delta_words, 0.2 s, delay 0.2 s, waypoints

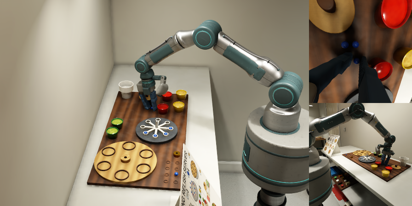R -8 1139 1776, 18 98 -8, 90 -20 -39, 23. Base. Camera 2026, 0 53 85, 100 0 0

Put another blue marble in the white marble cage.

R left 2 down 2 away 2 tipaway 0 close 13 B500500500
